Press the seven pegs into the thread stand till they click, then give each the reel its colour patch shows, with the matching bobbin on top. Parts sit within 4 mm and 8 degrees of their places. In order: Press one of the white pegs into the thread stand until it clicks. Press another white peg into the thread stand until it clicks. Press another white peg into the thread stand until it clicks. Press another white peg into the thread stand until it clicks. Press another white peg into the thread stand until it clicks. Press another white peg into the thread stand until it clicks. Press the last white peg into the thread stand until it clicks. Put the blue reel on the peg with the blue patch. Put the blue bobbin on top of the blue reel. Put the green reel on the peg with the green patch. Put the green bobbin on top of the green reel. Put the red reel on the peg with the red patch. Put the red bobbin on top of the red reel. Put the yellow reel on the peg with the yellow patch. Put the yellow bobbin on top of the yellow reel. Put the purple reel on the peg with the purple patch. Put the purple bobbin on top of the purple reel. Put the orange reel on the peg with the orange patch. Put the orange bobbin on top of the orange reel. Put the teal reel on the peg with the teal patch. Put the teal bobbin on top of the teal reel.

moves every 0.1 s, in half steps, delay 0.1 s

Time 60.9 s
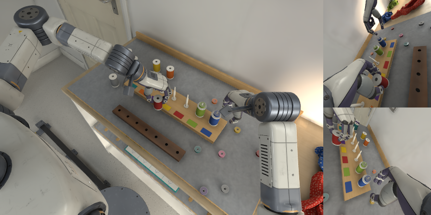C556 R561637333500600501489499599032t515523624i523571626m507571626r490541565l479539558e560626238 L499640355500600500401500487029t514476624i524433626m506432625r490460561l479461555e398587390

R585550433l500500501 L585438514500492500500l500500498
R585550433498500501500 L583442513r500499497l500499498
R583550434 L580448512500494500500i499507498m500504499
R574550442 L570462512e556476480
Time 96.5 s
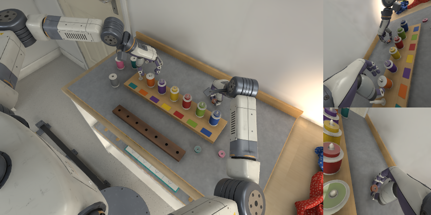C556 R558661370500600500489500599018t515528625i524561627m506561626r490540566l478539560e550632268 L487639391502600500402502481044t515482624i524424626m506424626r490460563l478461557e379588389

R440434518r500500497l501500497e501474523 L460480567r500500502e470496494
R417438526r500500497l501500498 L455492574499504503500i500501500l500500501e470502494
R402444528m500497499r500500497l501500498 L454498580501506502500e475506495
R394456531t503512498r500500497l500500498 L451508579501506502500e478510495
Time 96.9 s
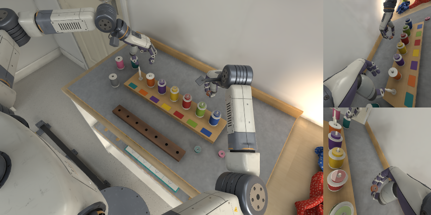C556 R548649373500600500489500599017t514529624i524561626m506561625r490540562l479539556e551628272 L480634403502600500402502483044t515482624i524424626m506424626r490460566l479461559e374587388

R391460530m500496499r500500497l500500498 L451514579501506502500
R389464532500500500500t503513497l500500498 L454524576
R391462530r500501497l500501498 L461532568500504500500
R389464532i498491497 L470540553
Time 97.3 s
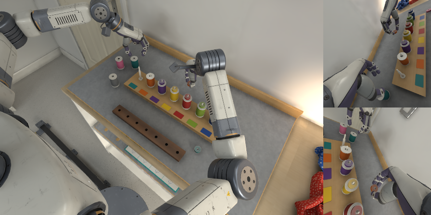C556 R527641378500600500489500599017t514529625i525561626m507561625r491540559l479539553e546625281 L471636418501600500401501487043t515483624i524425626m506424626r490460566l478461560e370590387

R389464532m499496498l500501499 L479542538501502502500
R389466532t502513496r499501499l500501499 L487538520501502502500
R393468529502500499500 L495528508
R403480527t502514496m500496498r499501499l500501499 L498514501
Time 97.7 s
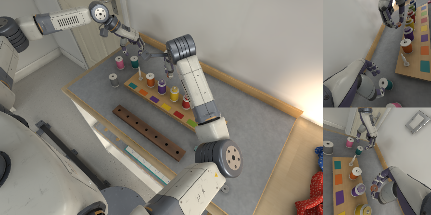C556 R506634384500600500489500599016t515529625i524561626m506561625r490541557l479541552e538622292 L466644426500600500401500488043t515483624i524425626m506424626r490460566l478461560e370594387

R419494522r500502499 L500506500
R446510516
R468520509i498490497
hold
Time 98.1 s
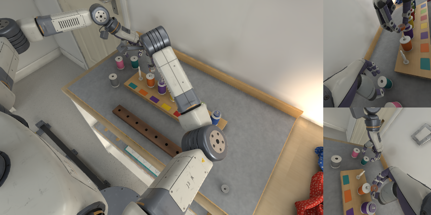C556 R490632389501600501489499599016t514530625i524561626m506561625r490543556l478542551e530620300 L466646426500600500401500489043t515483624i524425626m506424626r490460566l478461560e370595387

R498508501
R500500500
hold
hold
R501508502500500507500 L500510500
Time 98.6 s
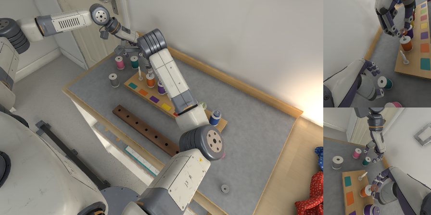C556 R488634390501600501489499599016t514530625i524561626m506561625r490543556l478542551e529622301 L466646426500600500401500489043t515483624i524425626m506424626r490460566l478461560e370595387

R504514502500500514500 L500522500
R504522502499500513500 L500534500
R503526501 L502538499e500506500
R500526500e503510493 L500532500
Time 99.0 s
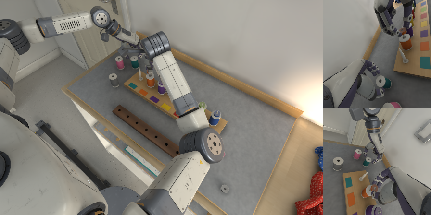C556 R488637390494600501489499599016t514530625i524561626m506561625r490543556l478542551e529624299 L466649426500600500401500489043t515483624i524425626m506424626r490460566l478461560e370596387

R500522500 L500520500
R500514500 L500510500
R499512498
R500506500
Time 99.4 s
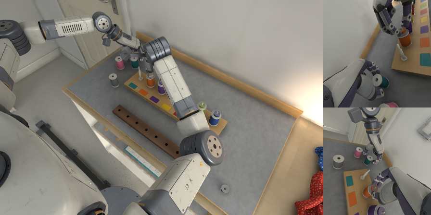C556 R488641390494600500489499599016t514530625i524561626m506561625r490543556l478542551e529626298 L466654426500600500401500489043t515483624i524425626m506424626r490460566l478461560e370596388

hold
hold
R500500500t502507498i499495498m500498499 Lt500495500i500505500m500506500
Rt500499500i500499500m500499500
R500498500t500498500i500502500m500502500 Lt500495500i500506500m500506500
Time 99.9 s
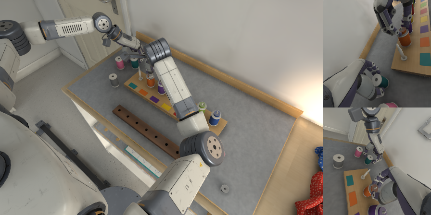C556 R488641390494600500489499599017t514529625i524561626m506561625r490543556l478542551e529626298 L466654426500600500401500489038t515480625i524427626m506427626r490460566l478461560e370596388

R500496500t500496500i500504500m500505500 Lt500495500i500506500m500506500
R500486500t500493500i500512499m500510500r500499502l500499501 Lt500496500i500506500m500506500
R501472497i499509499m500508500r500497503l501498505 Lt500500499i500501500m501506500
R509460485t501498499i499505499r500499505l500499504 Lt501495499i500502499m500502499
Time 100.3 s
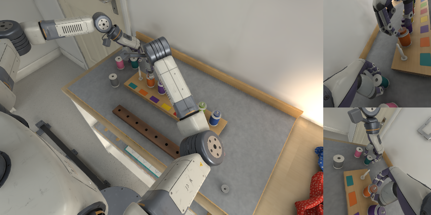C556 R488640390494600501489499599030t514523625i524569626m506568625r490542557l478541551e529626298 L466654426500600500401500489030t515478625i524433626m506433626r490460566l478461560e370596388

R519458466t501501500r500499503l501498504 L500498500t501490498i499503499m500502498r500500498l501500498
R537470443i500499500r500501504l500499504 L501484497t501487498i499504499m500503498r500500497l501500497
R548488423499500498500t500501500r500500504l501499504 L502466496t500491498m500503498
R555508409499500498500 L506446487500498500500i500505499m500504499r500500497l501500497
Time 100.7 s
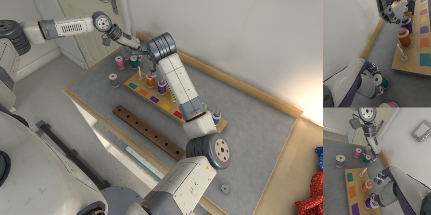C556 R493633382494600501489499599033t515523625i523571625m506571625r490541562l478539557e533624296 L466653426500600500401501489028t515476624i523433626m506433626r490460564l479461558e370596387

R556518404499500498500r500500502 L510436475498496501500t501491498m500505498r500500497
R558524402499500498500 L514428460500494500500l501500498
R558528402r500499501 L517428446500494500500r500500497l500500498
R560530401498500497500r500499501 L521428436500494500500i499506499l500500498
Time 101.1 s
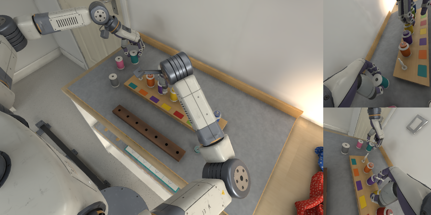C556 R504636364496600501489499599032t515523624i524571625m506571625r490541565l479539559e544630280 L468640421500600500401501486028t515476624i524433626m506433625r490460561l479461555e369592387

R560530401 L521432434499494498500t501490498r500499497l500500498
R558528402498500497500r500500501 L524440434499494498500t501488498i499506498m500505498l500499498
R558528402 L522452438r500499498
R558528405501500497500e529498376 L519468445498496501500i499506498r500499498e507476500
